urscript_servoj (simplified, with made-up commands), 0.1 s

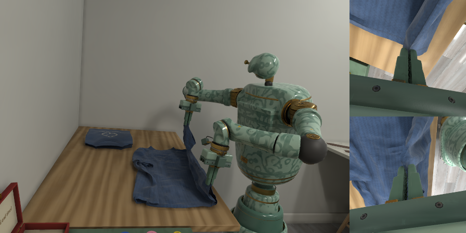R joints 88 55 -66 131 137 -131 32, 397 -223 1010, 9 -1 -100, -100 0 -9, 4. L joints 80 55 -78 114 104 -104 0, 480 253 896, 14 0 -99, -99 1 -14, 2. Torso joints 288. Base. Camera 968 1094 1319, -35 -92 -19, -94 33 11
right: servoj([1.5375, 0.9591, -1.1537, 2.2790, 2.3975, -2.2929, 0.5500])
right: rq_move(245)
left: servoj([1.3937, 0.9617, -1.3625, 1.9892, 1.8115, -1.8122, 0.0004])
left: rq_move(250)
set_torso([0.288])
set_base([0.000, 0.000, 0.0000])

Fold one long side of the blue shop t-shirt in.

right: servoj([1.5406, 0.9575, -1.1557, 2.2816, 2.3987, -2.2935, 0.5547])
right: rq_move(240)
left: servoj([1.3925, 0.9652, -1.3615, 1.9922, 1.8098, -1.8099, -0.0003])
left: rq_move(253)
set_base([0.008, -0.005, 0.0097])
